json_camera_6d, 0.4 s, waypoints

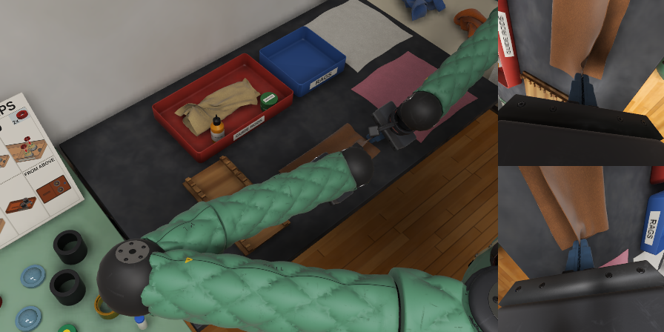R 326 -76 1349, -30 23 93, -55 -83 3, 2. L 154 51 1255, -29 22 93, 56 83 -3, 2. Base. Camera 1091, 0 -59 -81
{"right": {"position": [0.326, -0.076, 1.349], "rotation": [-0.781, 0.502, -0.370, -0.550, -0.835, 0.028], "gripper": 0.002}, "left": {"position": [0.154, 0.051, 1.255], "rotation": [0.779, -0.508, 0.367, 0.555, 0.831, -0.027], "gripper": 0.002}, "base": [0.000, 0.000, 0.000]}

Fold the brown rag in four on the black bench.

{"right": {"position": [0.337, -0.056, 1.356], "rotation": [-0.781, 0.506, -0.367, -0.538, -0.843, -0.015], "gripper": 0.000}, "left": {"position": [0.165, 0.072, 1.261], "rotation": [0.779, -0.506, 0.370, 0.540, 0.842, 0.016], "gripper": 0.000}, "base": [0.000, 0.000, 0.000]}
